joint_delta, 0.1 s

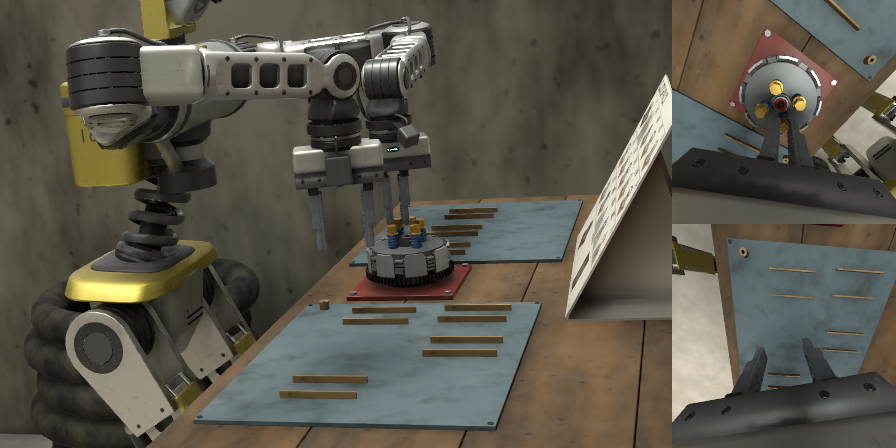R joints 118 63 -118 121 -80 82 126, 371 -261 137, 0 0 -100, 95 30 0, 50. L joints 92 21 -95 109 -89 86 -162, 364 23 99, 0 0 -100, -94 -35 0, 12. Torso joints 390. Base. Camera 801 -1585 471, -31 93 -22, 95 29 -10

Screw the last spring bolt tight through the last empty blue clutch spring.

L500499500498500500499515
